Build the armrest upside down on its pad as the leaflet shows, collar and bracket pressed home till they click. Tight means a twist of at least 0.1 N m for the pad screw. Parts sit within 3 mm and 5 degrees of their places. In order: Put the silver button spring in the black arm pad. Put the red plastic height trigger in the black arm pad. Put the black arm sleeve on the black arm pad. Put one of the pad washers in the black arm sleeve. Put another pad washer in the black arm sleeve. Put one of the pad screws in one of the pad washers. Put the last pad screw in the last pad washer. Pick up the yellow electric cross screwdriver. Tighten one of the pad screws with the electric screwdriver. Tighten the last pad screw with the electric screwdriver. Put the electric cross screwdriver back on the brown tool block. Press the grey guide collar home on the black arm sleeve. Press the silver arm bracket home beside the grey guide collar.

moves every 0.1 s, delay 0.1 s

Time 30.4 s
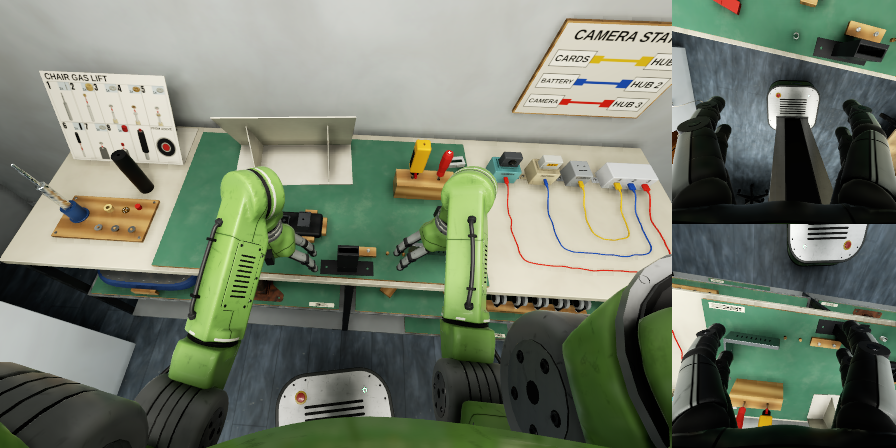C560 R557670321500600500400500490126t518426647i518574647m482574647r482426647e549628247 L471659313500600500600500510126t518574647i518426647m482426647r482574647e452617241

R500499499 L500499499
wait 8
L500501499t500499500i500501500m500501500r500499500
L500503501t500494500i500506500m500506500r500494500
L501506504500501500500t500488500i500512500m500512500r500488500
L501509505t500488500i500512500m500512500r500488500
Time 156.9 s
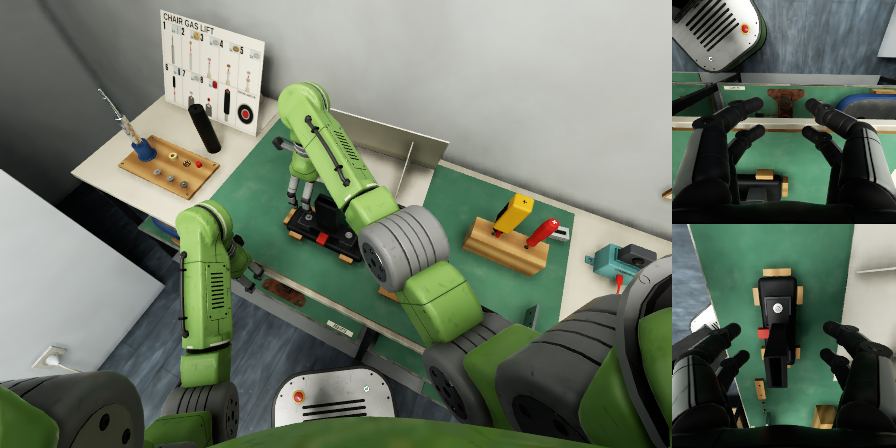C560 R491653361500600501546499589087t518446647i518549647m482550647r482451647e527596291 L443686316500600500412500547046t518531647i518469647m482469647r482531646e450642241

R540464500498499500500t500508500i500495500m500490500r500510500e516487500
R544469500t500508500i500495500m500496500r500505500e518492500
R547474501t500509500i500497500m500496500r500503500e518493500
R550479501t500499500i500499500m500499500e519495501
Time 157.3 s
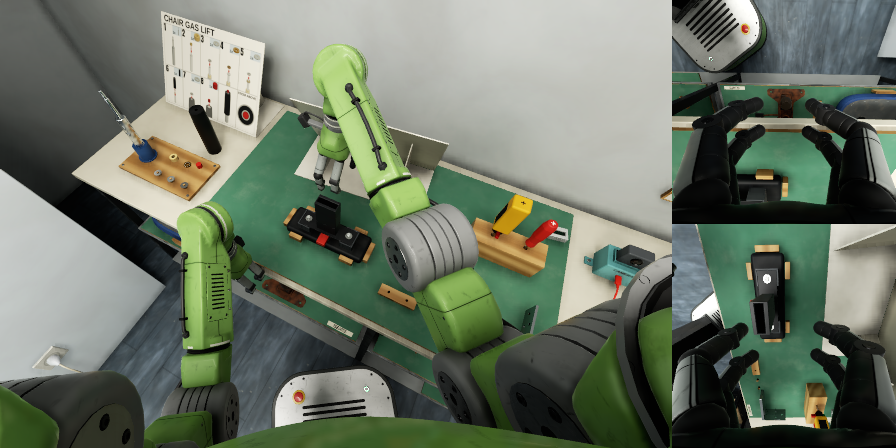C560 R506641361499600501545500589071t518454647i518541647m482540647r482461647e533594289 L443687316500600500412500547046t518531647i518469647m482469647r482531646e450642241

R551483501t500507499i500484497m500483497r500516497e519497501
R553486501t500502500i500499500m500499500r500501500e519497501
R554489501t500505500m500501500r500498500
R553491501
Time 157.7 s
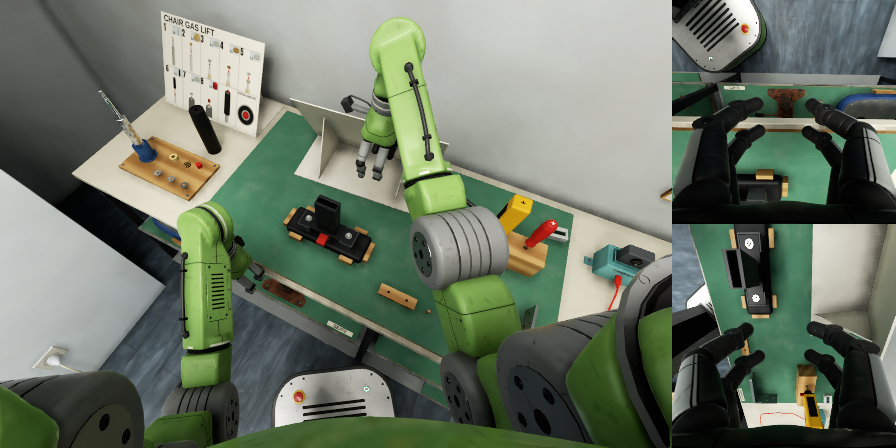C560 R531632362499600500545500589056t518460647i518533646m482532646r482468646e543593289 L443687316500600500412500547046t518531647i518469647m482469647r482531646e450642241

R553493500
R553495500
R553497499
R553498498500501499500e520504504
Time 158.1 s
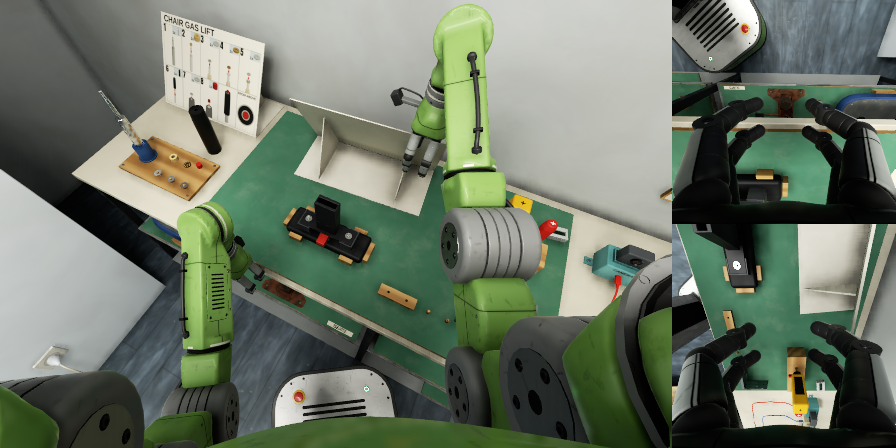C560 R554630362499600499545501589060t518462647i518538647m482538647r482462646e552591289 L443687316500600500412500547046t518531647i518469647m482469647r482531646e450642241

R553500497e520504504
R553503495
R552504492501501499500
R550506488
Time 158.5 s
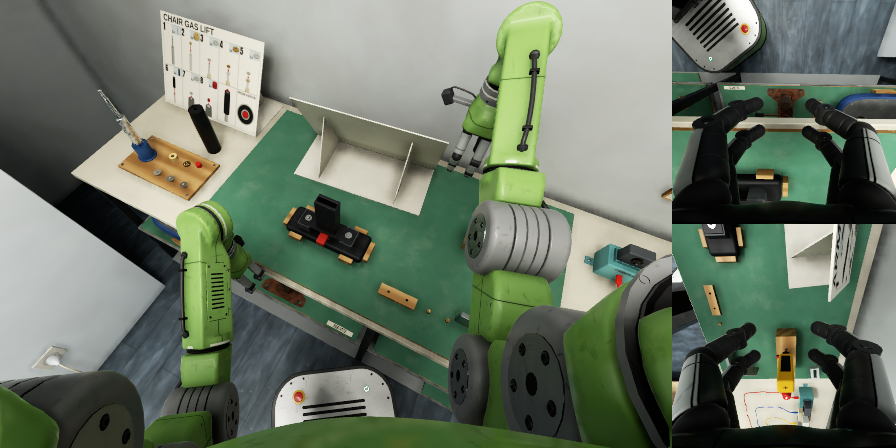C560 R577630360499600499546501589060t518462647i518538647m482538647r482462646e561592289 L443687315500600500412500547046t518531647i518469647m482469647r482531646e450642241

R549509483
R545511477
R540513471
R532512471
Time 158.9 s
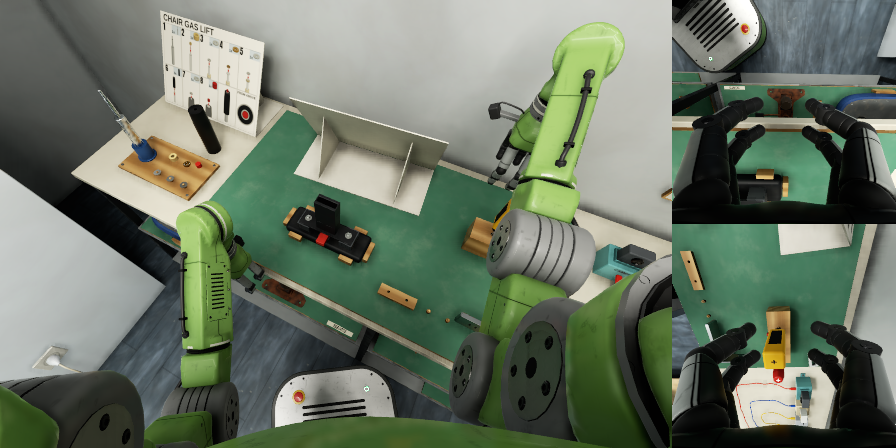C560 R598635352499600500547500588060t518462647i518538647m482538647r482462646e568597284 L443687315500600500412500547046t518531647i518469647m482469647r482531646e450642241

R522510475
R512506483
hold
R500499498
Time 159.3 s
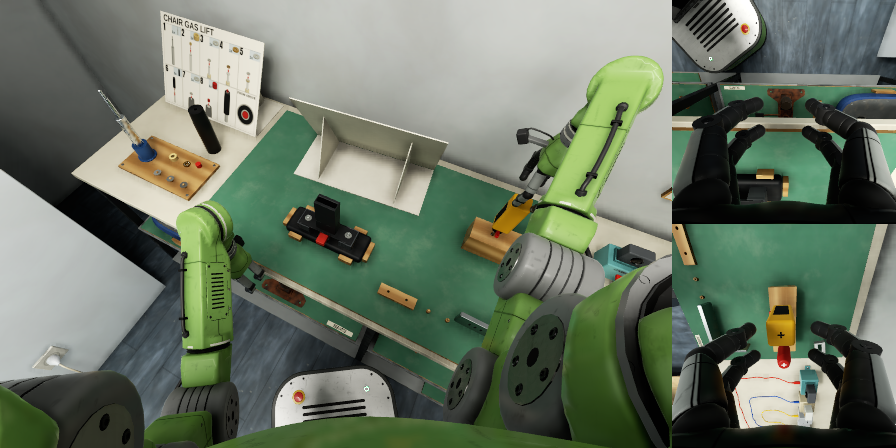C560 R607639343500600500547500588060t518462647i518538647m482538647r482462646e569600280 L443687316500600500412500547046t518531647i518469647m482469647r482531646e449642241

hold
hold
hold
hold
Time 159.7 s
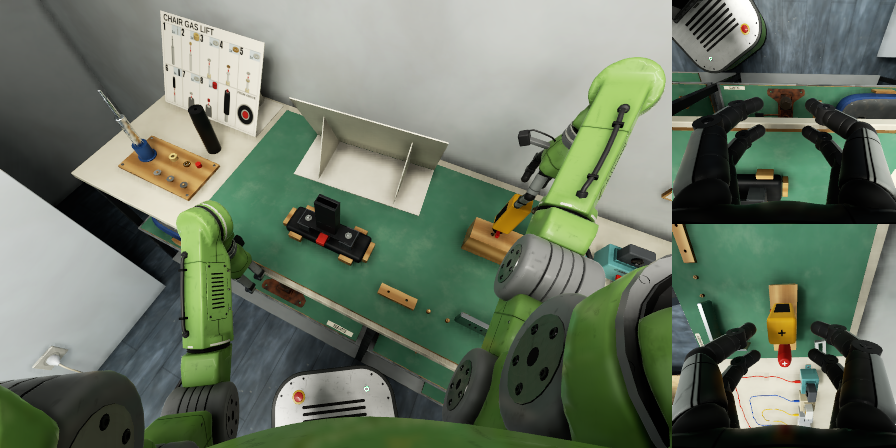C560 R607638343500600500547500588060t518462647i518538647m482538647r482462646e569600280 L443687316500600500412500547046t518531647i518469647m482469647r482531646e450642241

hold
hold
hold
R498499500
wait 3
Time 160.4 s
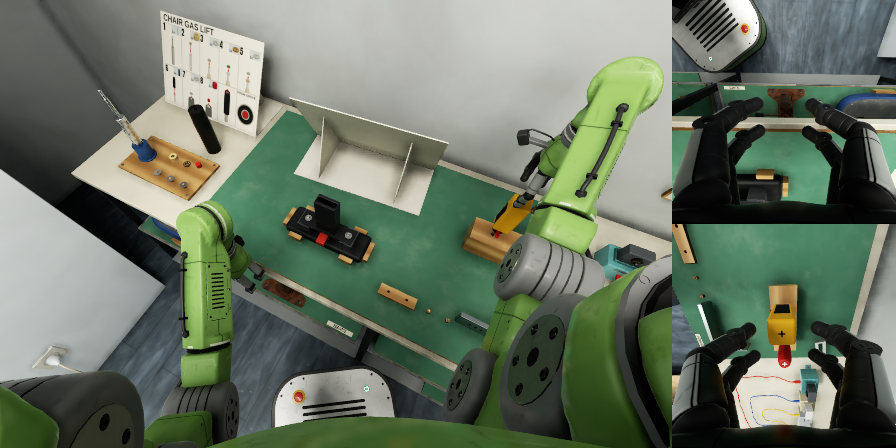C560 R606638344500600500547500588060t518462647i518538647m482538647r482462646e569600280 L443687316500600500412500547046t518531647i518469647m482469647r482531646e450642241

R498511497500501500500
R497523497
R497528498
R499529499e498514496
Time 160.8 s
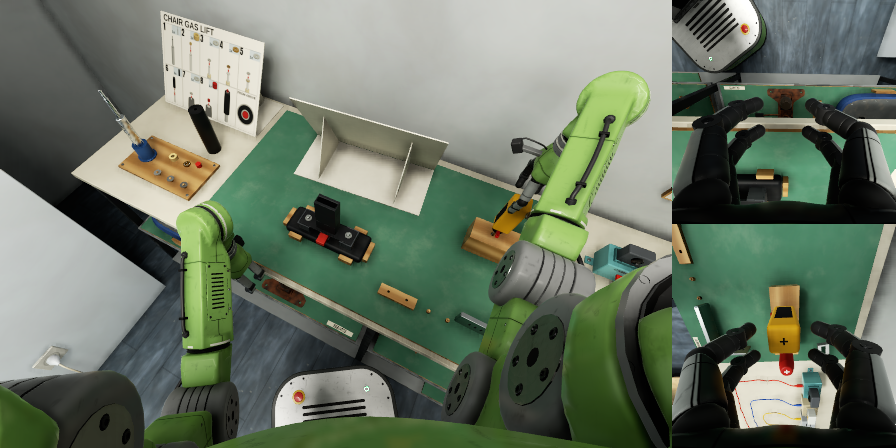C560 R606647343500600500548500588060t518462647i518538647m482538647r482462646e569605279 L443687316500600500412500547046t518531647i518469647m482469647r482531646e450642241

R500530499
R500528498
R499523498501500500500
R499517499
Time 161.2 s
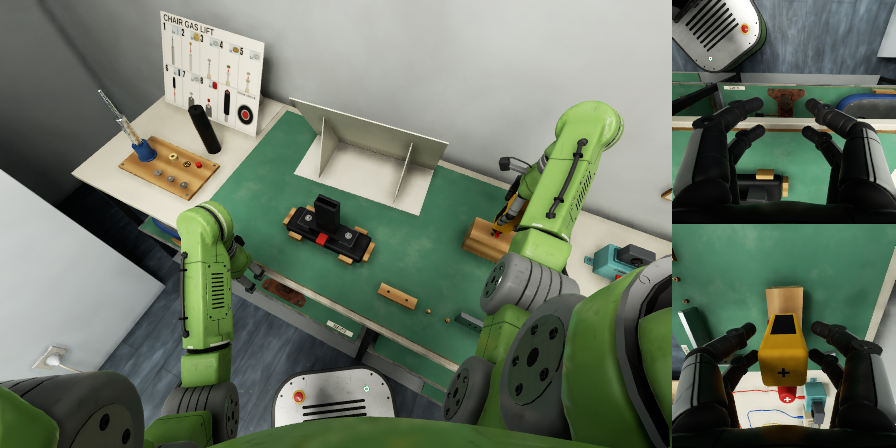C560 R606659343500600500548501588060t518462647i518538647m482538647r482462646e568611278 L443687316500600500412500547046t518531647i518469647m482469647r482531646e450642241

R499508499
R499502499
hold
hold
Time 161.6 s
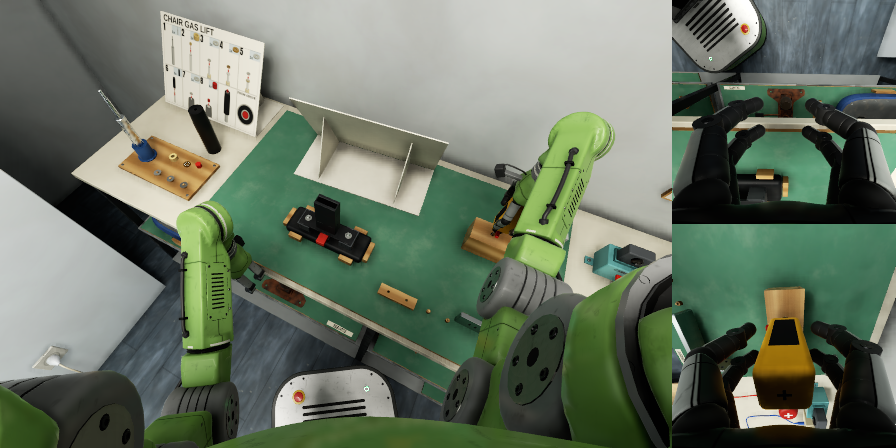C560 R606662343500600500548500588060t518462647i518538647m482538647r482462646e568613277 L443687316500600500412500547046t518531647i518469647m482469647r482531646e450642241

Rt500503500i500497500m500497500r500503500
Rt500505500i500495500m500495500r500505500
Rt500505500
Rt500505500i500495500m500495500r500505500
Rt500505500i500495500m500495500r500505500
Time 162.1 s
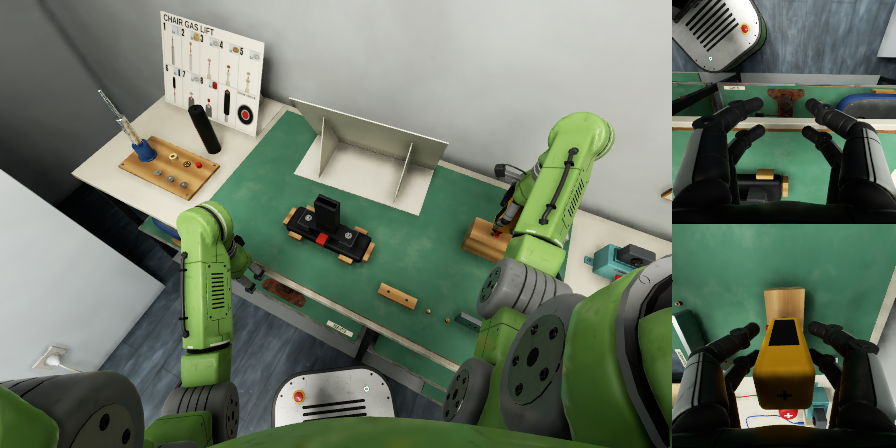C560 R606662343500600500548500588051t518467647i518533647m482533647r482467647e567613277 L443687316500600500412500547046t518531647i518469647m482469647r482531646e450642241

Rt500505500i500495500m500495500r500505500
Rt500506500i500495500m500495500r500505500
Rt500506500i500495500m500495500r500505500
Rt500506500i500495500m500499500r500505500
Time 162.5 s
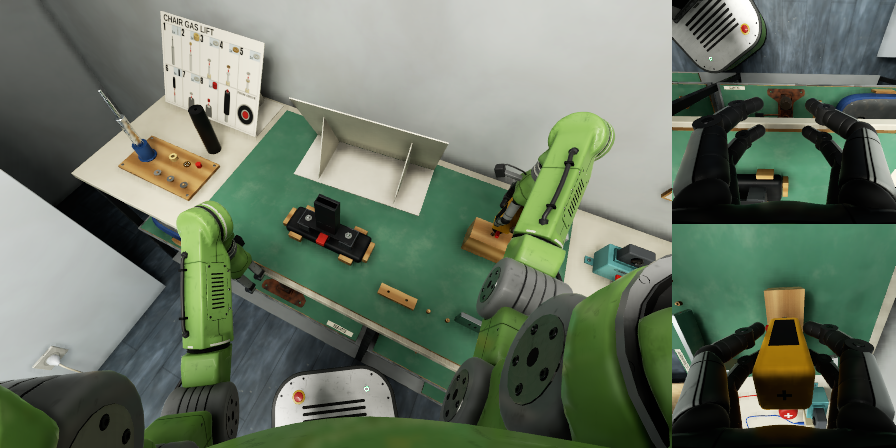C560 R606662343500600500548500588040t518473647i518529647m482529647r482472647e567613277 L443687316500600500412500547046t518531647i518469647m482469647r482531646e450642241

Rt500501500i500499500r500505500
Rt500508497i500489497m500488497r500510497
R500499499t500521492i500469488m500468488r500529489
Rt500533484i500453475m500452475r500543476
Rt500535482i500451471m500450471r500547472
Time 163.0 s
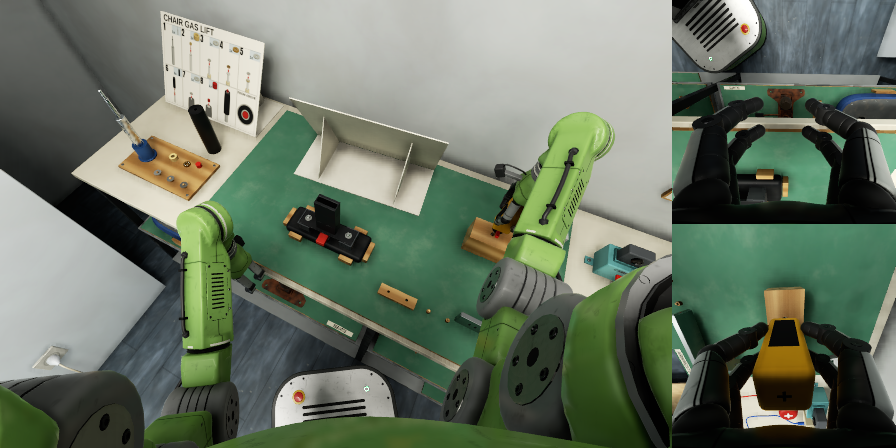C560 R606662343500600500548500588034t519476646i518526646m482527646r482475646e568613277 L443687316500600500412500547046t518531647i518469647m482469647r482531646e450642241

Ri500453473m500452472
Ri500454473
hold
Rt499527488i500461480m500458479r500541479
Rt499523491i500466485m500464484r500535484
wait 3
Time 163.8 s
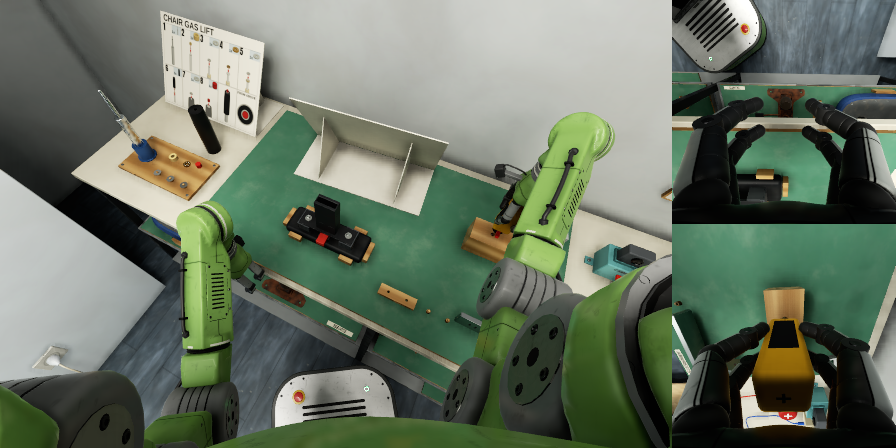C560 R606662343500600500548500588032t519477646i518524646m482526646r482475646e567613277 L443687316500600500412500547046t518531647i518469647m482469647r482531646e450642241

R499497498
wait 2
R500484499
R500470499
R499463499t499527488i500462481m500459480r500540480
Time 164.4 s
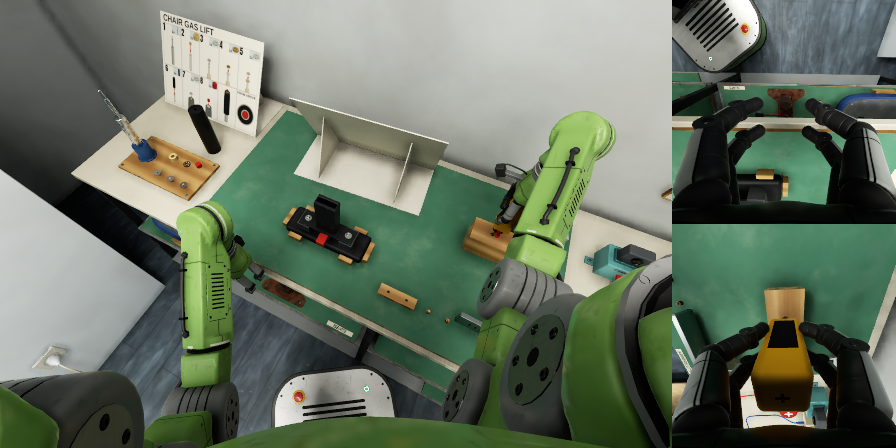C560 R606660343500600500548500588032t519477646i518524646m482526646r482475646e567611277 L443687315500600500412500547046t518531647i518469647m482469647r482531646e449642241

R498462498t499530486i500458477m500456476r500544476
R497466500t499533483i500454473m500452472r500547472
R492474502
R478482505
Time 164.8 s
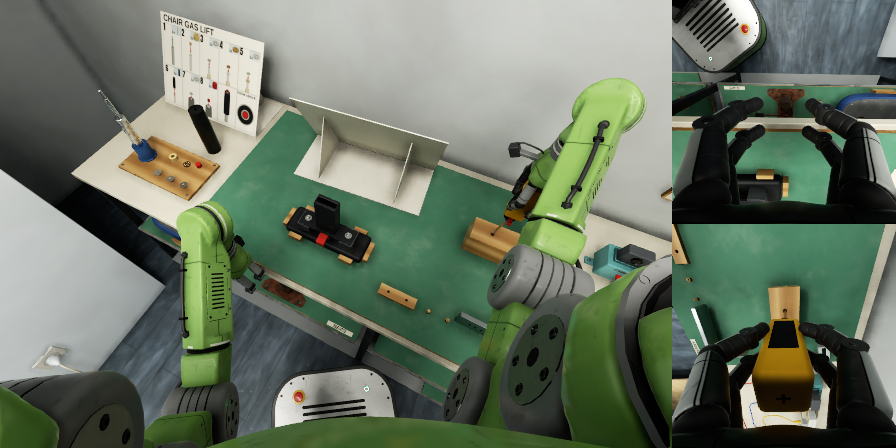C560 R605643343500600500548500588031t519477646i518524646m482526646r482475646e568601279 L443687316500600500412500547046t518531647i518469647m482469647r482531646e450642241

R465489509e488496503
R455492510e485502503
R449494511e483503503
R448495510e483500503
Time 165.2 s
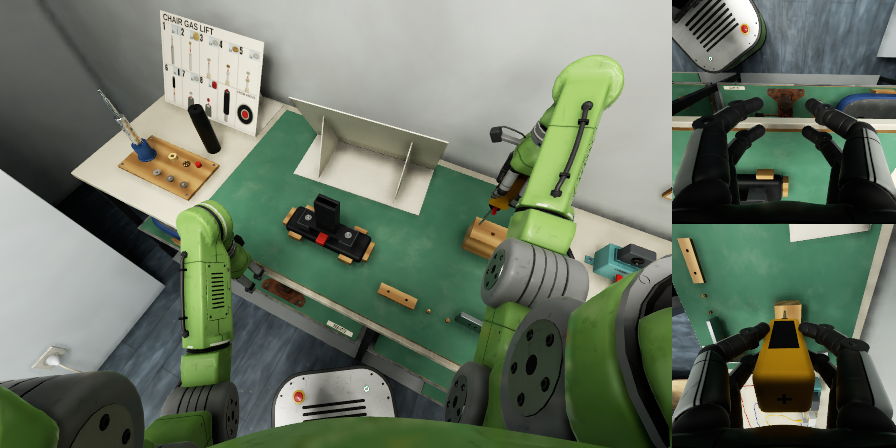C560 R589638347500600500548500588031t519477645i518524646m482526646r482475646e561600279 L443686316500600500412500547046t518531647i518469647m482469647r482531646e449642241

R448495509e483499503
R448495508501499501500e483502503 Le500499501
R448496508502498501500
R448496508502498501500
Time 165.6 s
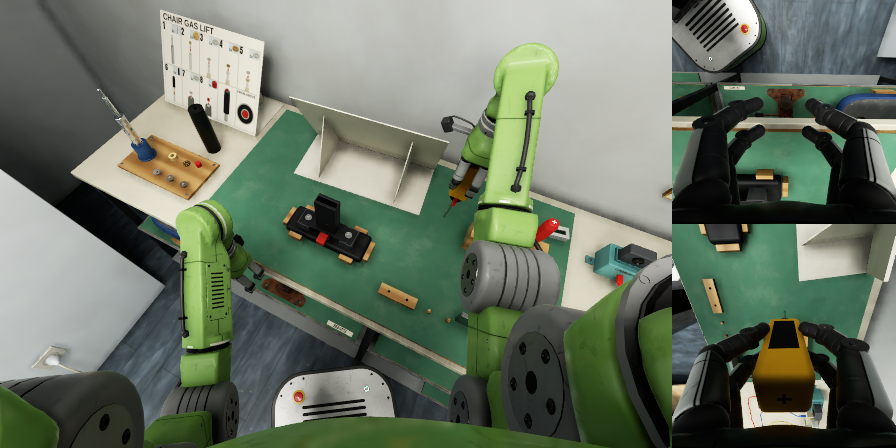C560 R567637352500600501547499588031t519477645i518524646m482526646r482475646e554600280 L443686315500600500412500547046t518531647i518469647m482469647r482531646e450642241

R448495508501498501500
R448495508501498501500
R448495508
R448495508e482497511 Le500499501
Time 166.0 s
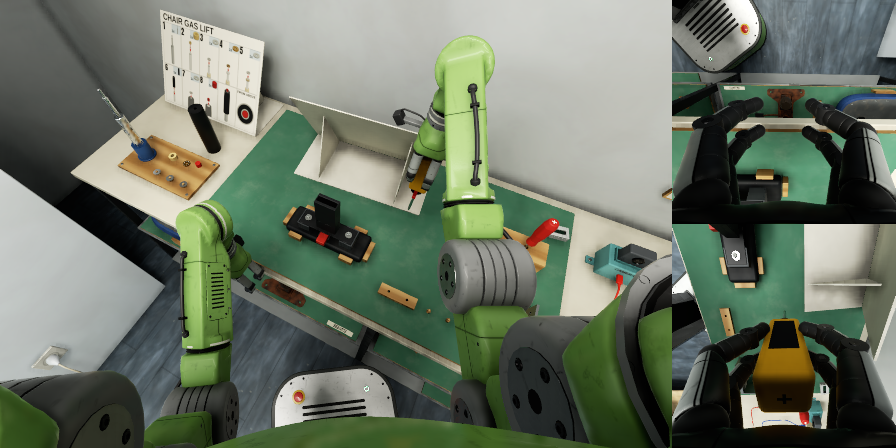C560 R544636357500600503544498590031t519477645i518524646m482526646r482475646e546598282 L443686316500600500412500547046t518531647i518469647m482469647r482531646e450642241

R449494508
R449494508
R449495508
R449495509499501500500
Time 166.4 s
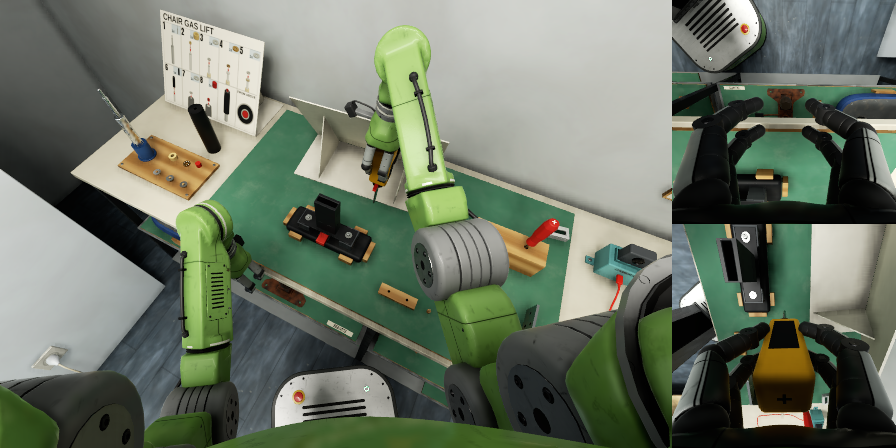C560 R521634361500600503544498590031t519477645i518524646m482526646r482475646e537595288 L443686315500600500412500547046t518531647i518469647m482469647r482531646e450642241

R448496509
R448498508499502501500
R450501505
R454507497
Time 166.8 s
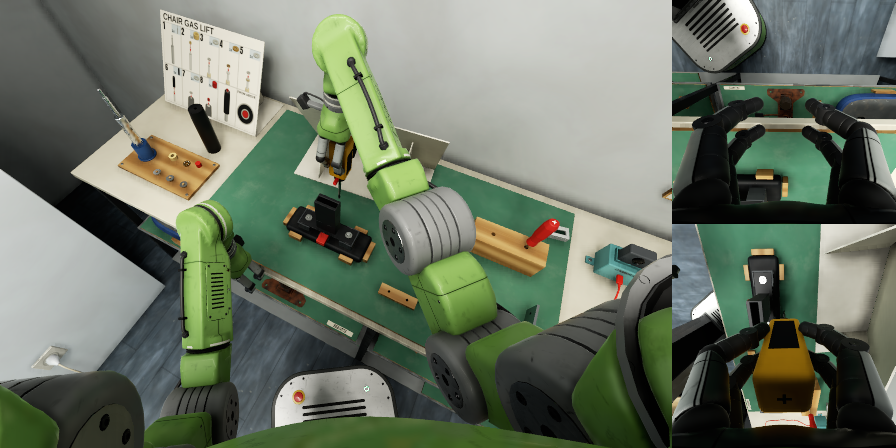C560 R498634365500600500546500589031t519477645i518524646m482526646r482475646e526589296 L443686315500600500412500547046t518531647i518469647m482469647r482531646e450642241

R461513489e481509500 Le500499501
R474514485
R488512484
R497507489
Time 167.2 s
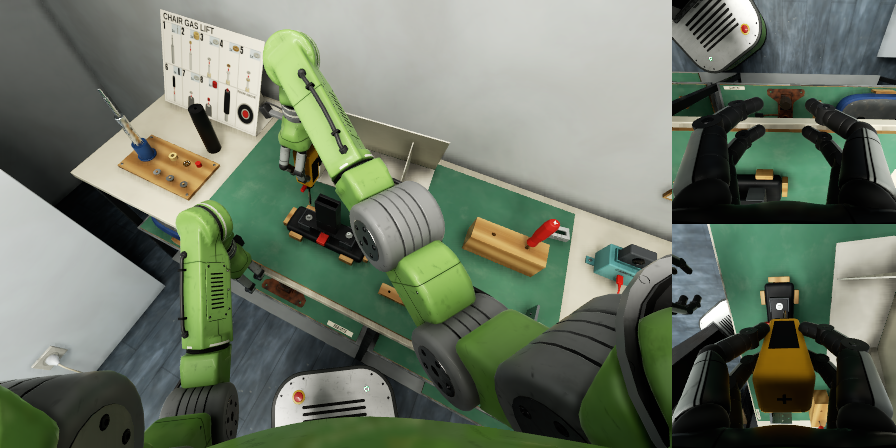C560 R483640361500600500546500589031t519477645i518524646m482526646r482475646e521593294 L443686315500600500412500547046t518531647i518469647m482469647r482531646e450642240

R501501496500500500500
hold
R501499500t499532484i501455473m501452471
hold
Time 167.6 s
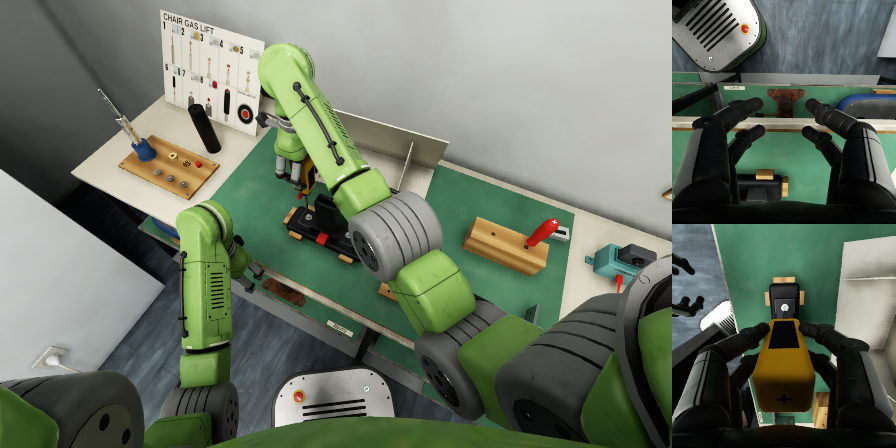C560 R483641360500600500546500589031t519477645i518524646m482526646r482475646e521594293 L443686315500600500412500547046t518531647i518469647m482469647r482531646e450642241

hold
hold
hold
hold
R502499499
